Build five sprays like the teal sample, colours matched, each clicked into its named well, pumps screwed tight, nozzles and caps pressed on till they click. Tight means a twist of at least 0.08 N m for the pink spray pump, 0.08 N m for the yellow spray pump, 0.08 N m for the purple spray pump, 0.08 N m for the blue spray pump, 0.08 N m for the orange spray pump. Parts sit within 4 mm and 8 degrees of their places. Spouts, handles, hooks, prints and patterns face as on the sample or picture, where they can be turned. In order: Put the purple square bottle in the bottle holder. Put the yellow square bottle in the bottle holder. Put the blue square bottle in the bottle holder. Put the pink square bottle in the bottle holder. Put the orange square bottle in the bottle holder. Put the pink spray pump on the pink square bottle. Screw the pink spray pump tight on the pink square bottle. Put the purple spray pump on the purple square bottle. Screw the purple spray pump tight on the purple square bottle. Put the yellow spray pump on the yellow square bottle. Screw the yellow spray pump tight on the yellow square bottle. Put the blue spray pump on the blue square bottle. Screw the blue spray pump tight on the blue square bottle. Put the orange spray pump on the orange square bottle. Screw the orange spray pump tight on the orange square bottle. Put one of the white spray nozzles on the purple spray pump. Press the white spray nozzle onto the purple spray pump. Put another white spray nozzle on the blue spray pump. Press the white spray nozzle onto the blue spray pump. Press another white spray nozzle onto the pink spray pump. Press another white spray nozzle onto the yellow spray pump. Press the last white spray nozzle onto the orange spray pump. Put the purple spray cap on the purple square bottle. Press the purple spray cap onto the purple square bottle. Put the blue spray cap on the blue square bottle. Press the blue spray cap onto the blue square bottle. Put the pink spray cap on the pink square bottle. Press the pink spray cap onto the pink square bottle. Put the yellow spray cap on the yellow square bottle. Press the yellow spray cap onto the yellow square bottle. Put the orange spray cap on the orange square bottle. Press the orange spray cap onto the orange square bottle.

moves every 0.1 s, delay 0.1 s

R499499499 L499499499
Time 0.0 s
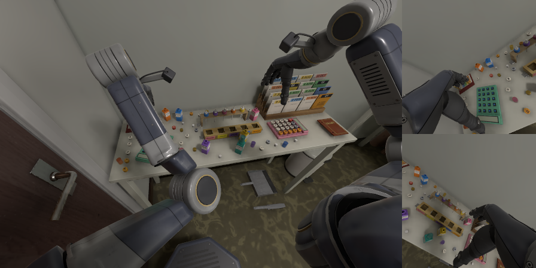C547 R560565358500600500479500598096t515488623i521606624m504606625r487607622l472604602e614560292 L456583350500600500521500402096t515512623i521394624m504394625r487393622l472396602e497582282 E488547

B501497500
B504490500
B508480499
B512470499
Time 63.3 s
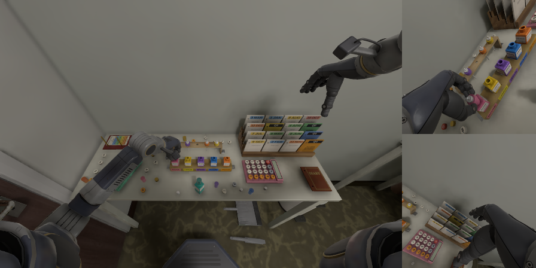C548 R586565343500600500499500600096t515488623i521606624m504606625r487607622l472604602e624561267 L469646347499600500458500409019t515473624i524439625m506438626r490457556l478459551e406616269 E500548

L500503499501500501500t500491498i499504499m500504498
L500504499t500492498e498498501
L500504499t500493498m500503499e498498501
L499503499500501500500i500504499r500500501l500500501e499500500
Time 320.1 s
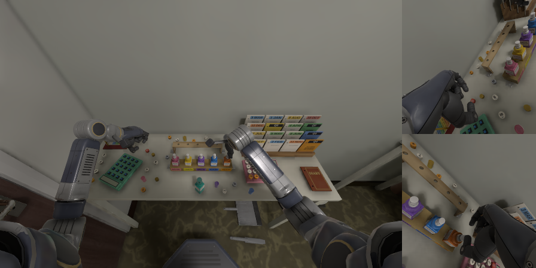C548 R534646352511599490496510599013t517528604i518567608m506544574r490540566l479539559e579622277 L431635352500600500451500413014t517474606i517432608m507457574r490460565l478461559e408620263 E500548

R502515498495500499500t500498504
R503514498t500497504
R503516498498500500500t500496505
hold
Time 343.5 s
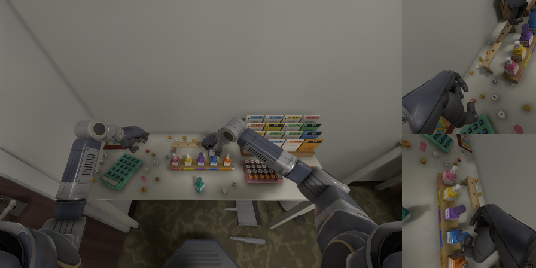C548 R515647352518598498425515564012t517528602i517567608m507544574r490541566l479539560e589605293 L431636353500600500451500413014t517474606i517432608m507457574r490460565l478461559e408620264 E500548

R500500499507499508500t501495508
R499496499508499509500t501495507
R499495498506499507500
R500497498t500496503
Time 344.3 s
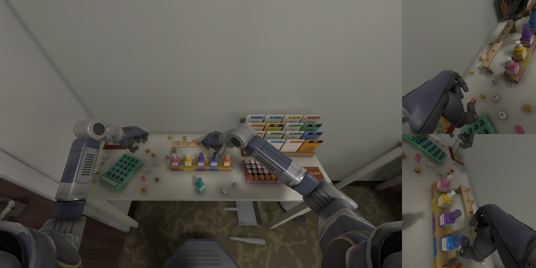C548 R513643351505599510423498563016t518524610i517567608m507544574r490541566l479539560e592610284 L431635352500600500451500413014t517474606i517432608m507457574r490460565l478461559e408620263 E500548

R501498499 L500500491500502500500t500504500i500496500
R500493499t500502497 L499501478500505500500
R510487499500502500500t500502498e507494501 L499505467500508500500
R527483499499507501500e514494494 L499513460500510500500
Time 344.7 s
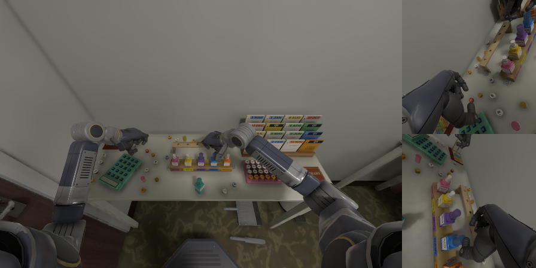C548 R514642351505599510423497563016t518524608i517567608m507544574r490541566l479539560e592610284 L431636347500600500448500414018t517476606i517429608m507457574r490460565l478461559e409621259 E500548

R541485500498510501500e518497485 L499523462500511500500
R547490500498510501500e517499480 L499533470500511500500
R548495501498510502500e516500478 L499540479500512500500
R548497501498510502500 L500544486500512500500
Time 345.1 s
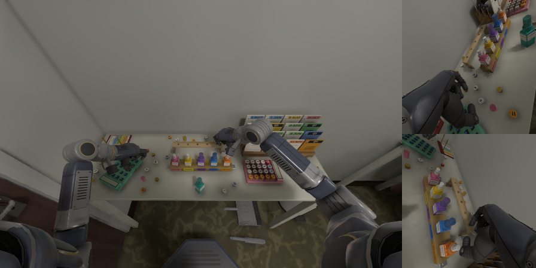C548 R526637352505600508430498571015t518525607i517567608m507544574r490541566l479539560e599608278 L430643334500600501437501422020t517477606i517428608m507457574r490460565l478461559e418628247 E500548

R548498500497511501500 L500541492499510501500
R547498500497511501500 L499532496499507501500
R547499500498510501500 L499520498500504500500
R548499500498510501500e510498482 L500508499
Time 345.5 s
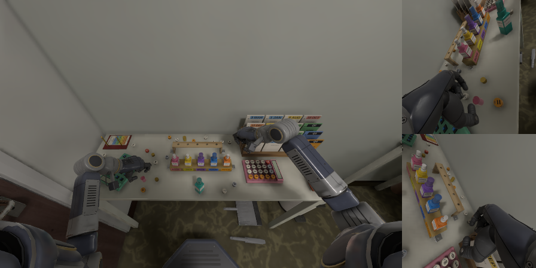C548 R547636352503600503442499582015t518525607i517567608m507544574r490541566l479539560e605609268 L430661329500600500425500433020t517477606i517428608m507457574r490460565l478461559e424631242 E500548

R543499500499509502500e509497485
R534499500499508501500e506498489
R522500499499505500500e503498494
R509500499
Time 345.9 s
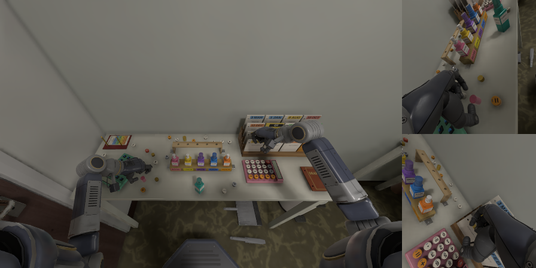C548 R568635352500600501456500590015t518525607i517567608m507544574r490541566l479539560e608609261 L430665329500600500424500435020t517477606i517428608m507457574r490460565l478461559e425632242 E500548

hold
R499499499500500500500
hold
L500504499t500495500i500505500
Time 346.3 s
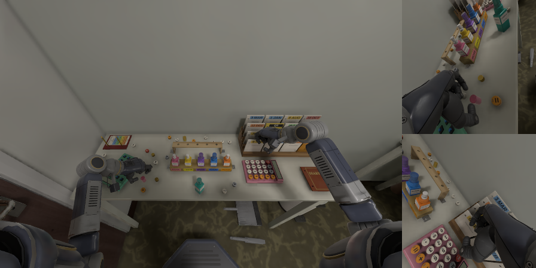C548 R571636352500600500457500590015t518525607i517567608m507544574r490541566l479539560e608609260 L430665329500600500424500435020t517477606i517428608m507457574r490460565l478461559e425632242 E500548

L500511499e499501498
L499514499i500505500
L499512499i500505500
L500507499i500505500
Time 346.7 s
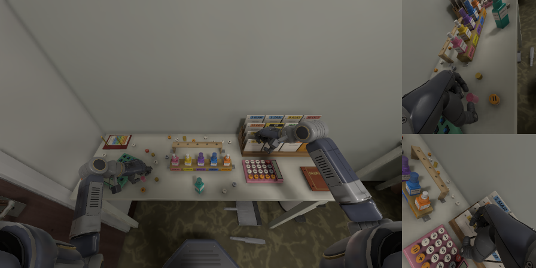C548 R571635352500600500457500590015t518525607i517567608m507544574r490541566l479539560e608609260 L430669329500600500424500435013t517473606i517433608m507457574r490460565l478461559e425632242 E500548

Lt501499500i501505500
Lt501497500i501505500
Lt500496500i500505500
Lt500499499i500502499
Lt500496498i501505497m500500498r500499499l501500499
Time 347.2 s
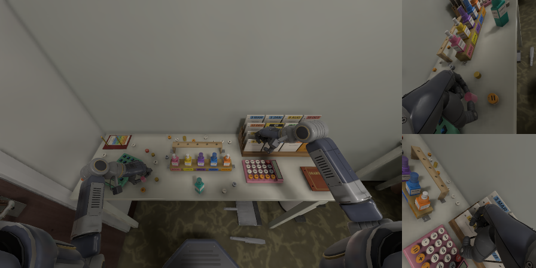C548 R571635352500600500457500590015t518525607i517567608m507544574r490541566l479539560e608609260 L430671329500600500424500435008t518471607i518439609m507457574r490460565l478461559e426632241 E500548

L500497499t501492496i502508495m500500497r500500497l501500497
L500491499m500500497
L501478500t501491496i502510495m500500497r500500497
L504463501m500500497r500500497l500500498
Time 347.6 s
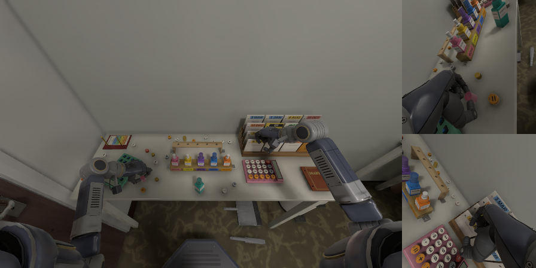C548 R571635352500600500457500590015t518525607i517567608m507544574r490541566l479539560e608609260 L430670329500600500424500435007t518470606i518439608m507457572r490460564l479460558e425632241 E500548

L510455504m500500497l500500498
L518455508m500500497r500500497l500499498
L525461512
L533469515t500492496m500500497r500499497l500499498
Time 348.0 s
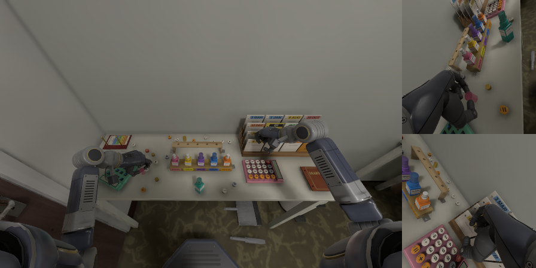C548 R571635352500600500457500590015t518525607i517567608m507544574r490541566l479539560e608609261 L433654330500600500424500435007t518469606i519439608m507457569r490460560l479460555e419629246 E500548

L538477517e487488527
L541484519m500500497l500499498
L543490520
L544494520m500499498r500499499l500499498
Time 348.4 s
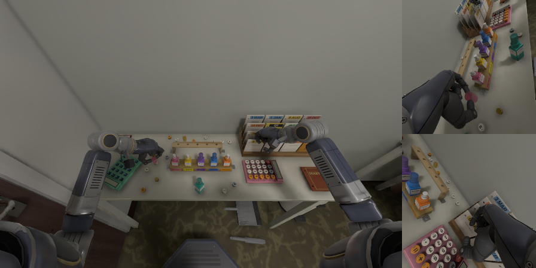C548 R571636352500600500457500590015t518525607i517567608m507544574r490541566l479539560e608609260 L448641338500600500424500435007t518469606i519439608m507457565r490459558l478459553e413624258 E500548

L538498518
L527502513
L515503507m500499499r499498499
L506501501
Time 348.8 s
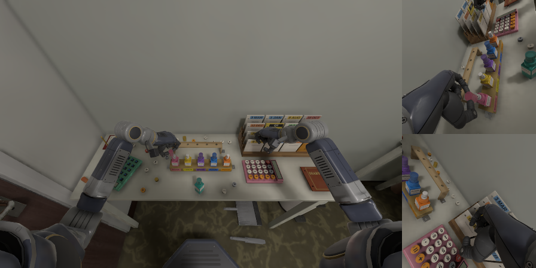C548 R571636352500600500457500590015t518525607i517567608m507544574r490541566l479539560e608609260 L467640347500600500424499435007t518469606i519439608m507456563r490459556l478458551e415621270 E500548

hold
hold
hold
hold
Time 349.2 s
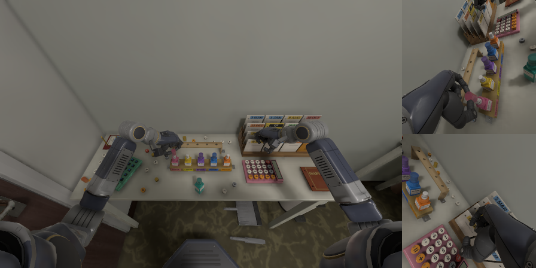C548 R571636352500600500457500590015t518525607i517567608m507544574r490541566l479539560e608609260 L468640348500600500424500435007t518469606i519439608m507455562r490457556l478458551e415621270 E500548

L498501500500501499500
L497504500499501498500
L498508500499500498500
L499510499
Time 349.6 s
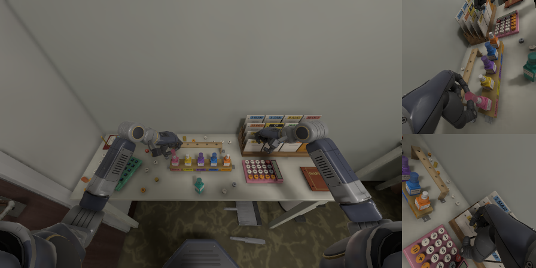C548 R571636352500600500457500590015t518525607i517567608m507544574r490541566l479539560e608609260 L468642348502600499423501436007t518469606i519439608m507455562r490457556l478458551e415622270 E500548

L499510499
L499509499
L500507499
L500505499
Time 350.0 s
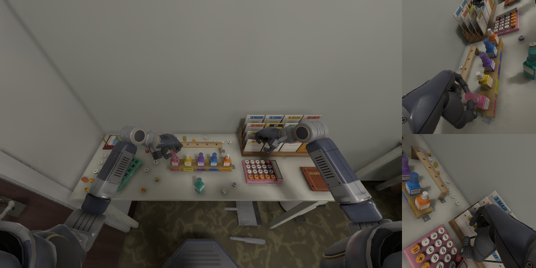C548 R571636352500600500457500590015t518525607i517567608m507544574r490541566l479539560e608609260 L468646348502600499424501436007t518469606i519439608m507455562r490457556l478458551e417623268 E500548

L499503499
L499502499
hold
hold
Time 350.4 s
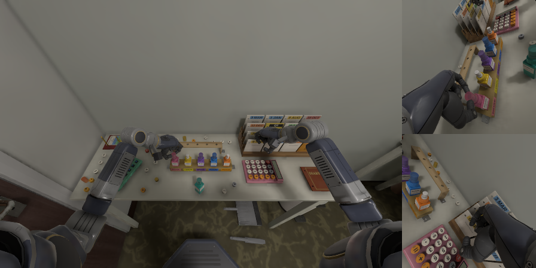C548 R571636352500600500457500590015t518525607i517567608m507544574r490541566l479539560e608609260 L468648348502600499424501436007t518469606i519439608m507455562r490457556l478458551e417624267 E500548

hold
Lt500496498i500506497
Lt501500500i500501500
Lt500502500i500499500
Lt500503500i501497500
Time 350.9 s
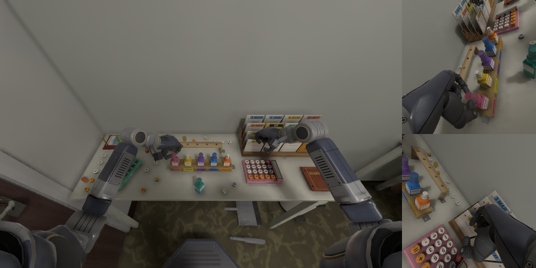C548 R571636352500600500457500590015t518525607i517567608m507544574r490541566l479539560e608609260 L468648348502600499424501436008t518469607i518438609m507455562r490457556l478458551e417624267 E500548

Lt499504500i500496500
Lt499504500i500496500
Lt499502500i499496500m500501503r500501502l500501501
Li499498499m500501506r501503503l501503503
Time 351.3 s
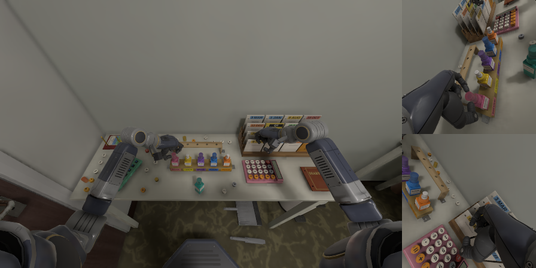C548 R571636352500600500457500590015t518525607i517567608m507544574r490541566l479539560e608609260 L468648348502600499424501436015t517474607i518434609m507455562r490457556l478458551e417624267 E500548

L500495499m500500507r500502506l500501504
L500488499m500500506r500501504l501502504e494495506
L500487499m500500505r500500503l501501506
L499492499m500501504r500500502
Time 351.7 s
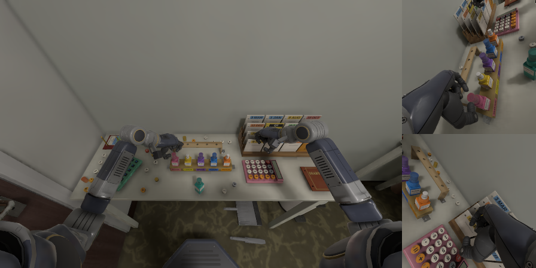C548 R571636352500600500457500590015t518525607i517567608m507544574r490541566l479539560e608609260 L468645348502600499424501435015t517474607i517432608m507455569r490460561l478460554e416623268 E500548

Lm500501503r500500502
Lr500500502
Lr500500502
L504501501502500504500r500500502
L511502505505500510500r500500502
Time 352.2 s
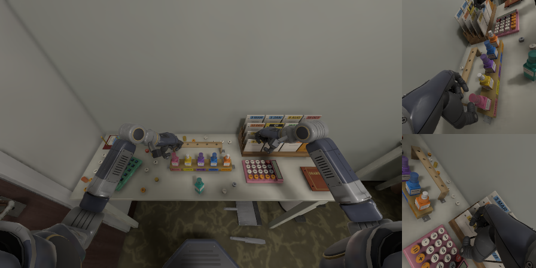C548 R571635352500600500457500590015t518525607i517567608m507544574r490541566l479539560e608609260 L468643348502600499424501436015t517474607i517432608m507457574r490460564l479461559e415622269 E500548

L513502506506500511500
L507502503
L501504500500500502500
L499506499498500503500
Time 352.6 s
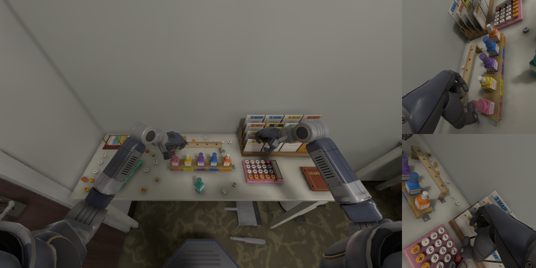C548 R571635352500600500457500590015t518525607i517567608m507544574r490541566l479539560e608609260 L471644350490599505424496435015t517474607i517432608m507457574r490460566l479461559e416621273 E500548

L498507498497500504500
L498509498497500504500
L498510499497500503500
L498512499496500503500
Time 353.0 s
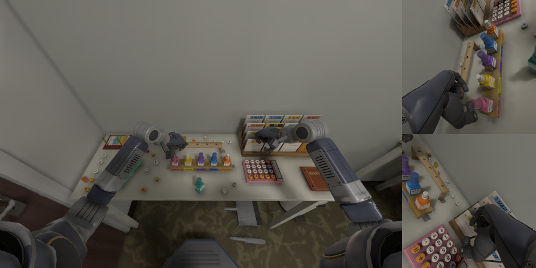C548 R571635352500600500457500590015t518525607i517567608m507544574r490541566l479539560e608609261 L471646351485599502424490435013t517473604i517432608m507457574r490460566l479461559e417620276 E500548

L498513499t501502503
L498513499498500501500
L498513499t501503505
L499513499500500499500
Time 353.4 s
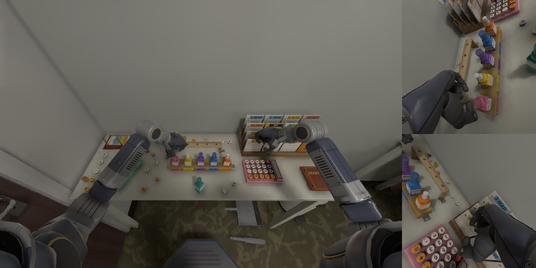C548 R571636353500600500457500590015t518525607i517567608m507544574r490541566l479539560e608609261 L470647351482598499425485436013t517472602i517432608m507457574r490460566l479461559e417618279 E500548

L499509499502500496500t502504507
L500504500504500493500
L501499500506501492500t502504507
L502495499508501491500t501505507
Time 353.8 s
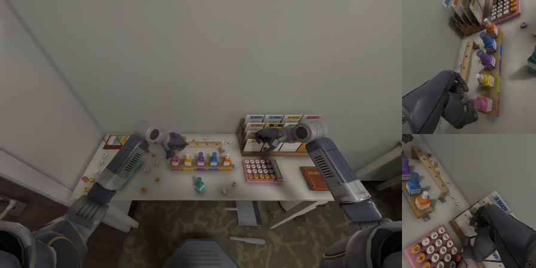C548 R571636353500600500457500590015t518525607i517567608m507544574r490541566l479539560e608609261 L471646351486599501424490435013t517473604i517432608m507457574r490460566l479461559e417620276 E500548

L501494499507501493500
hold
L500499498t500502501
L500500498500500499500t500501500
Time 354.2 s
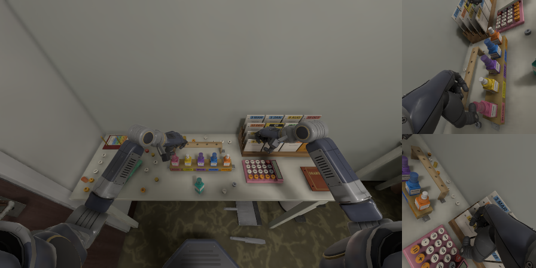C548 R571635352500600500457500590015t518525607i517567608m507544574r490541566l479539560e608608260 L472644351494599510423502436016t518476610i517432608m507457574r490460566l479461559e417623270 E500548

Lt500500499
Lt500499499
L499500499t500499498
L499499499t499502497i499496500
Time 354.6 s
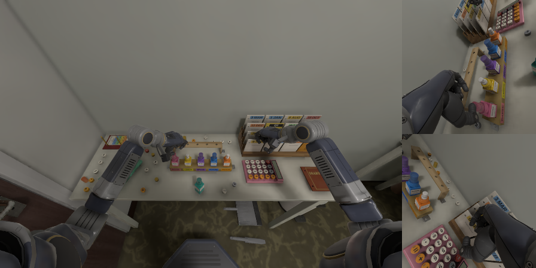C548 R571635352500600500457500590015t518525607i517567608m507544574r490541566l479539560e608609260 L472644351495599510423503436017t518476609i517432608m507457574r490460566l479461559e417623269 E500548

L500495499
L500491502501499500500
L501493518503497502500
L502498536504495505500e499484529
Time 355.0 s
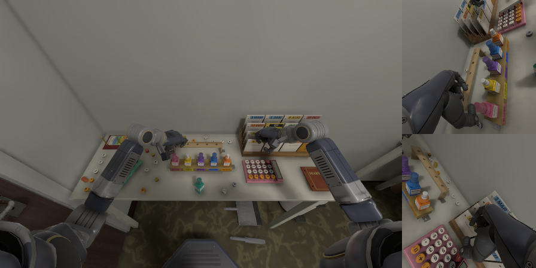C548 R571635352500600500457500590015t518525607i517567608m507544574r490541566l479539560e608609260 L472642351495599510423503436020t517478607i517429608m507457574r490460566l479461559e417622270 E500548

R500500500 L503502544505494506500e502481533
L503504544506493505500
L503506544506493505500
L503510543506494506500
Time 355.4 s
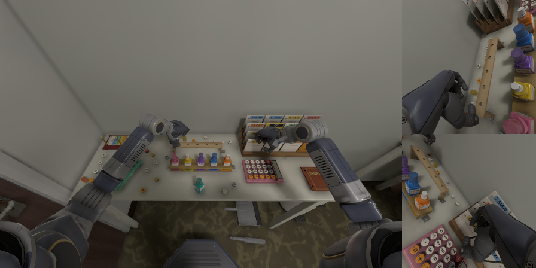C548 R571636352500600500457500590015t518525607i517567608m507544574r490541566l479539560e608609260 L473643372485598516430501428020t517478607i517428608m507457574r490460566l479461559e418615283 E500548

L503516540506494506500
L502523537505493506500
L502531530505493507500
L502537521505494506500
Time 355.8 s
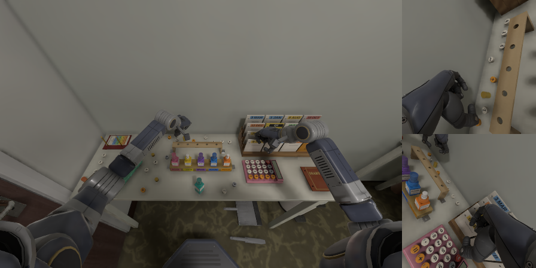C548 R571636352500600500457500590015t518525607i517567608m507544574r490541566l479539560e608609260 L474650388476595520436500423020t517478607i517428608m507457574r490460566l479461559e426610294 E500548

L501533510504495505500
L499525503503497503500
L499514500502499502500
L499505498
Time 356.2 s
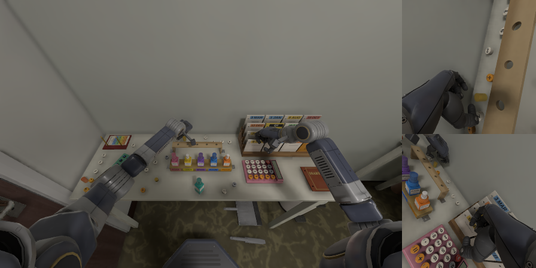C548 R571636352500600500457500590015t518525607i517567608m507544574r490541566l479539560e608609260 L474663394467592523442500418020t517478607i517428608m507457574r490460566l479461559e433610296 E500548

hold
hold
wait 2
L499507499501499499500t500495500i500505500e500498503
L499514500e503499501
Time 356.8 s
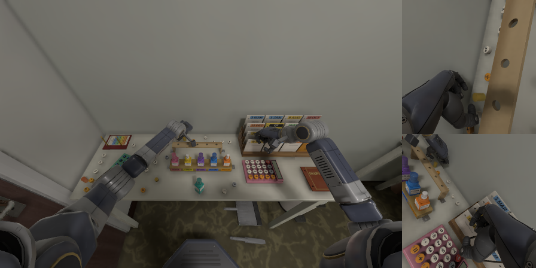C548 R571636352500600500457500590015t518525607i517567608m507544574r490541566l479539560e608609260 L474664394466591523442500418020t517478607i517428608m507457574r490460566l479461559e434610296 E500548

L498513500i501505500e505501501
L499510499i501505500
Lt500499500i500505500
L500500498500500500500t500498500i500505500
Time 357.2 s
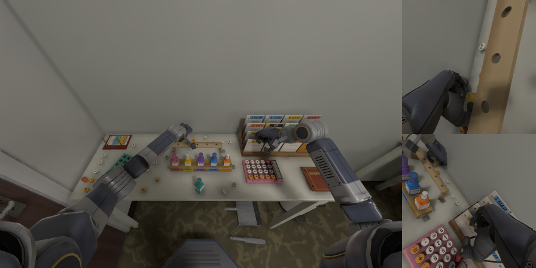C548 R571636352500600500457500590015t518525607i517567608m507544574r490541566l479539560e608609260 L474670394467591524443501418013t517473607i517433608m507457574r490460566l479461559e435611295 E500548

Lt501497500i501505500
Lt501496500i501505500
Lt500499499i500502499
Lt500496497i501505497m500500498r500500498l500499499
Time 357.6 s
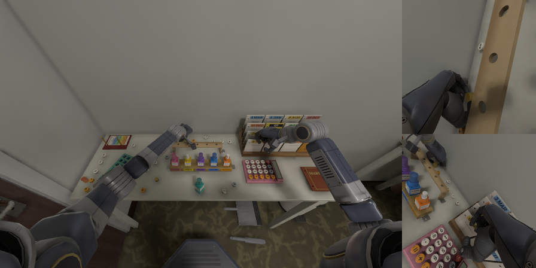C548 R571636352500600500457500590015t518525607i517567608m507544574r490541566l479539560e608609260 L474670394467591523443500418008t518471607i518439609m507457574r490460566l479461559e435611295 E500548

L499493499t500492496i501508495m500500497r500500497l500500497
L499484499t501492496m500500497l501500497
L500469495500503500500t501491497i502510496m500500497r500500497l501500497
L501456490500505500500m500500497r500500497l501499498
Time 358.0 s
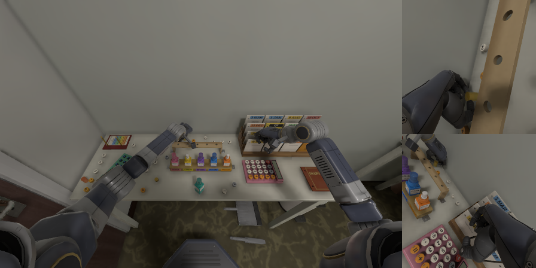C548 R571636352500600500457500590015t518525607i517567608m507544574r490541566l479539560e608609260 L474668394467591524443500418007t517470606i518439608m507457572r490460564l479461557e434611295 E500548

L503453481500506500500i502510495m500500497l500500498
L504457471500506500500m500500497r500500497l500500498e482501493
L506466462499506500500
L508474456499506500500m500500497r500499497l500499498
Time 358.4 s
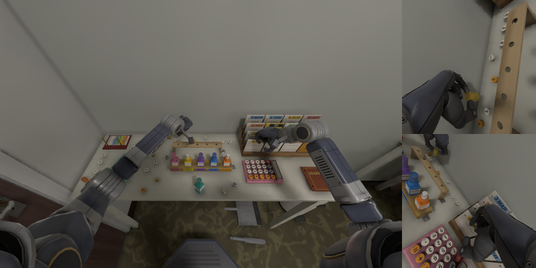C548 R571636352500600500457500590015t518525607i517567608m507544574r490541566l479539560e608609260 L475650388469591527437501422006t518469607i518439608m507457568r490460561l479461555e426611293 E500548

L509482451499507500500
L509488449499507500500
L510494448499506500500t500492496i502510495m500499498r500499498l500499499e494515475
L510498449500506500500e496515474
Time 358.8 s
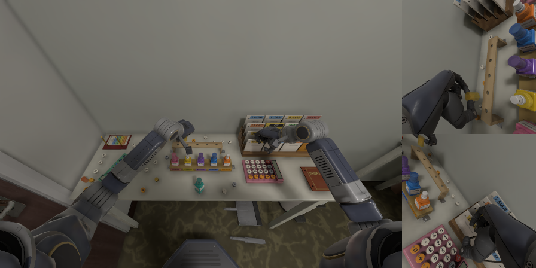C548 R571635352500600500457500590015t518525607i517567608m507544574r490541566l479539560e608609260 L480639367472591530429501430006t518469607i518439608m507457565r490459558l479460552e422617283 E500548

L508501459500505500500
L505503472499503500500m500499499r499499499l500499499
L502503486t500493497i501509496
L501502495t500496498i500506498r499499499
